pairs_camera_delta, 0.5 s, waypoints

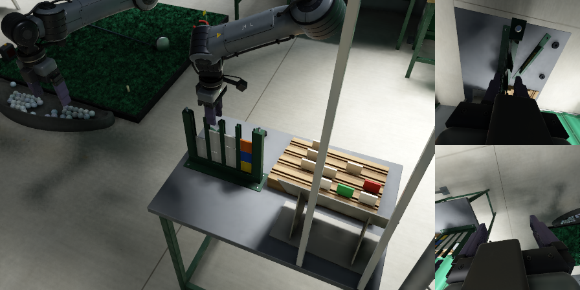R -474 -140 1094, 6 69 72, -90 -28 34, 94. L -10 -87 1165, 5 69 72, 43 -66 61, 32. Base. Camera 1022, -6 -69 -72

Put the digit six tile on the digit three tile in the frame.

R: position x=+0 y=+0 z=+0 | L: position x=+101 y=-19 z=-20 rotation rx=-0.1 ry=+0.3 rz=+0.4 | base forward=+0 left=+0 turn_left=+0.0
